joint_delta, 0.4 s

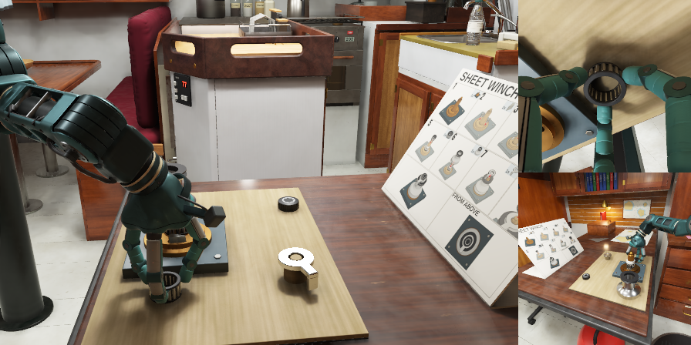R joints 36 18 72 38 -78 105, 462 -197 34, 0 0 -100, -82 -57 0, 43, tips 0 -29 153, 26 15 153, -25 15 153. Torso joints 757. Base. Camera 630 -761 417, -5 93 -36, 100 6 -1

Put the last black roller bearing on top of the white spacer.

R500498508499495504482t500513495i482490492m518490492 B500500500
